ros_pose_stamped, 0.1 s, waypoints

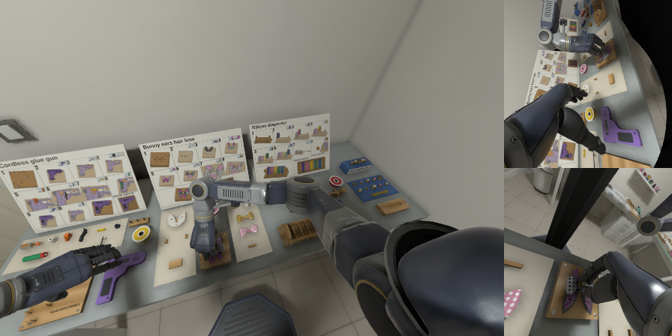R 345 60 54, 0 -1 -100, -96 29 0, 5, tips 14 36 125, 24 55 125, 6 57 125, -10 40 61, -22 40 55. L 310 354 179, 27 17 -95, -43 90 4, 96, tips 15 12 123, 21 -106 124, 4 -106 125, -13 -107 122, -28 -104 102. Base. Camera 110 -19 688, 66 -18 -73, -26 -96 0
right_pose: {position: {x: 0.3445, y: 0.0595, z: 0.0539}, orientation: {x: 0.597, y: -0.802, z: 0.003, w: 0.002}}
right_gripper: {position: 0.0049}
right_thumb: {thumb_x: 0.0137, thumb_y: 0.0360, thumb_z: 0.1246}
right_index: {index_x: 0.0240, index_y: 0.0549, index_z: 0.1253}
right_middle: {middle_x: 0.0062, middle_y: 0.0569, middle_z: 0.1252}
right_ring: {ring_x: -0.0096, ring_y: 0.0405, ring_z: 0.0609}
right_little: {little_x: -0.0216, little_y: 0.0403, little_z: 0.0550}
left_pose: {position: {x: 0.3100, y: 0.3536, z: 0.1787}, orientation: {x: -0.217, y: 0.963, z: 0.054, w: 0.151}}
left_gripper: {position: 0.0960}
left_thumb: {thumb_x: 0.0150, thumb_y: 0.0120, thumb_z: 0.1231}
left_index: {index_x: 0.0211, index_y: -0.1057, index_z: 0.1242}
left_middle: {middle_x: 0.0040, middle_y: -0.1062, middle_z: 0.1253}
left_ring: {ring_x: -0.0125, ring_y: -0.1069, ring_z: 0.1215}
left_little: {little_x: -0.0281, little_y: -0.1044, little_z: 0.1022}
base: {forward: 0.0000, left: 0.0000, turn_left: 0.000}

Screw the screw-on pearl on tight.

right_pose: {position: {x: 0.3439, y: 0.0583, z: 0.0521}, orientation: {x: 0.203, y: -0.979, z: 0.003, w: -0.001}}
right_gripper: {position: 0.0000}
right_thumb: {thumb_x: 0.0167, thumb_y: 0.0453, thumb_z: 0.1225}
right_index: {index_x: 0.0232, index_y: 0.0531, index_z: 0.1244}
right_middle: {middle_x: 0.0065, middle_y: 0.0528, middle_z: 0.1233}
right_ring: {ring_x: -0.0097, ring_y: 0.0410, ring_z: 0.0603}
right_little: {little_x: -0.0214, little_y: 0.0404, little_z: 0.0550}
left_pose: {position: {x: 0.3100, y: 0.3535, z: 0.1788}, orientation: {x: -0.217, y: 0.963, z: 0.055, w: 0.151}}
left_thumb: {thumb_x: 0.0150, thumb_y: 0.0119, thumb_z: 0.1231}
base: {forward: 0.0005, left: 0.0002, turn_left: 0.000}
